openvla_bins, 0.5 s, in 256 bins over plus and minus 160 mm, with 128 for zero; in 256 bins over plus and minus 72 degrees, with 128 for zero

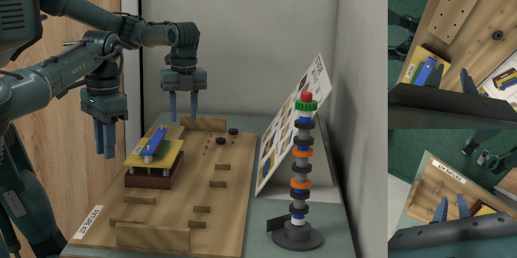R -178 42 1153, -1 95 32, -59 -26 76, 23. L -27 -33 1471, -1 95 31, 98 -6 20, 40. Base. Camera 557, 1 -95 -31

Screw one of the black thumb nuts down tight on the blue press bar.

128 128 128 128 128 128 54 184 113 195 128 97 118 93 128 128 128
